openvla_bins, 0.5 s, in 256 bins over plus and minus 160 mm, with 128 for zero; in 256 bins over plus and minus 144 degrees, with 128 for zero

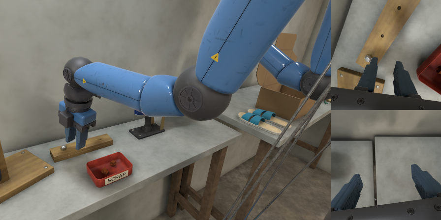R 262 -144 991, -29 61 74, 69 -40 60, 94. L -267 92 631, -26 83 50, 83 46 -32, 33. Camera 431, 10 -91 -40

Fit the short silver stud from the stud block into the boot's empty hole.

128 128 128 128 128 128 255 99 125 137 121 143 129 88
